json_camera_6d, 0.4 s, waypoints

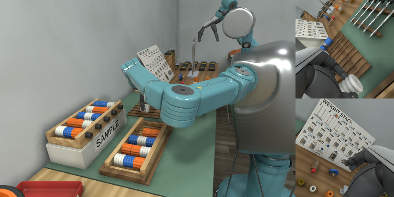R 379 -369 1195, 7 93 37, -80 -17 58, 96, tips 15 -12 123, 21 106 124, 4 106 125. L -14 34 868, -3 91 41, -33 38 -86, 17, tips 15 -25 124, 16 -70 125, 6 -45 64. Base. Camera 447, -7 -93 -37
{"right": {"position": [0.379, -0.369, 1.195], "rotation": [-0.599, 0.336, -0.727, -0.798, -0.175, 0.576], "gripper": 0.096, "thumb": [0.015, -0.012, 0.123], "index": [0.021, 0.106, 0.124], "middle": [0.004, 0.106, 0.125]}, "left": {"position": [-0.014, 0.034, 0.868], "rotation": [0.942, 0.162, -0.294, -0.335, 0.376, -0.864], "gripper": 0.017, "thumb": [0.015, -0.025, 0.124], "index": [0.016, -0.070, 0.125], "middle": [0.006, -0.045, 0.064]}, "base": [0.000, 0.000, 0.000]}

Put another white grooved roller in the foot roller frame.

{"right": {"position": [0.379, -0.369, 1.195], "rotation": [-0.599, 0.337, -0.726, -0.798, -0.176, 0.577], "gripper": 0.096, "thumb": [0.015, -0.012, 0.123], "index": [0.021, 0.106, 0.124], "middle": [0.004, 0.106, 0.125]}, "left": {"position": [-0.033, 0.072, 0.780], "rotation": [0.941, 0.189, -0.282, -0.335, 0.379, -0.863], "gripper": 0.002, "thumb": [0.017, -0.046, 0.118], "index": [0.018, -0.049, 0.119], "middle": [0.006, -0.045, 0.064]}, "base": [0.000, 0.000, 0.000]}
